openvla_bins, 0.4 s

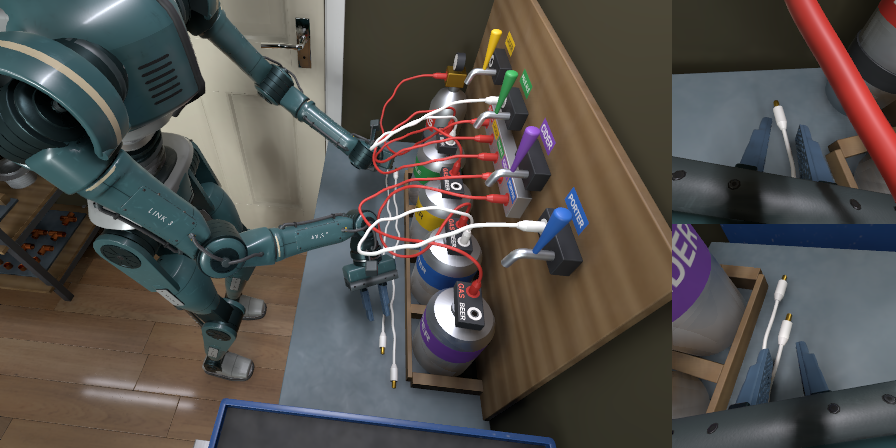R 95 200 845, 20 96 18, -95 24 -21, 28. L 153 -216 1179, 39 -16 91, 87 38 -31, 28. Base. Camera 839, 2 -63 -78

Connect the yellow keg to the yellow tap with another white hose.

133 150 124 128 128 128 65 137 124 148 129 128 130 66 128 128 128
